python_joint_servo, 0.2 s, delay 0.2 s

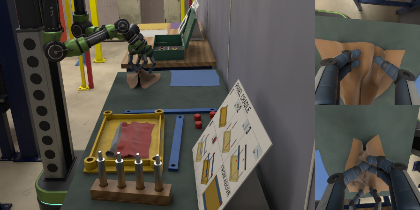R joints -25 -12 120 -16 -72 -155, 422 -96 92, 0 0 -100, -100 0 0, 0, tips 0 -6 142, 12 7 144, -12 7 144. L joints -26 -8 106 -19 -62 -150, 444 79 24, -1 0 -100, 100 1 -1, 28, tips 0 23 146, 12 -22 147, -12 -22 147. Torso joints 717. Base. Camera 639 -1873 668, -6 91 -40, 100 5 -4
right.servo_j([-0.433, -0.204, 2.095, -0.287, -1.256, -2.709])
right.gripper.move(0.000)
right.move_thumb(0.000, -0.006, 0.142)
right.move_index(0.012, 0.007, 0.144)
right.move_middle(-0.012, 0.007, 0.144)
left.servo_j([-0.450, -0.146, 1.846, -0.323, -1.086, -2.624])
left.gripper.move(0.028)
left.move_thumb(0.000, 0.023, 0.146)
left.move_index(0.012, -0.022, 0.147)
left.move_middle(-0.012, -0.022, 0.147)
torso.move(0.717)
base.move(0.000, 0.000, 0.000)

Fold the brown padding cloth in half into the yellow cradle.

right.move_thumb(0.000, 0.010, 0.133)
right.move_index(0.012, -0.006, 0.138)
right.move_middle(-0.012, -0.007, 0.138)
left.servo_j([-0.449, -0.148, 1.835, -0.325, -1.074, -2.620])
left.move_thumb(0.000, 0.023, 0.145)
